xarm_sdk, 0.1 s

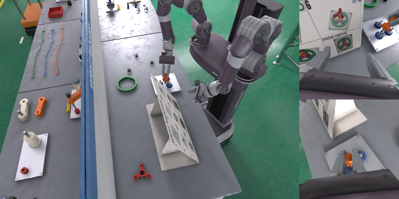R 347 -144 93, 45 52 -72, 76 -65 1, 20. L 356 93 111, 44 -55 -71, -78 -62 1, 94. Base. Camera 873 603 974, -30 -56 -77, -85 52 -4
right.set_servo_cartesian([347.2, -144.5, 93.3, 179.6, -43.7, 49.7])
right.set_gripper_position(178)
left.set_servo_cartesian([356.3, 92.6, 111.0, 179.3, -44.9, -50.8])
left.set_gripper_position(850)
base.move(0.0, 0.0, 0.0)

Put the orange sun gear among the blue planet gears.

right.set_servo_cartesian([346.8, -143.8, 88.6, 179.5, -43.7, 49.8])
right.set_gripper_position(0)
left.set_servo_cartesian([356.6, 92.6, 111.6, 179.4, -44.9, -50.9])
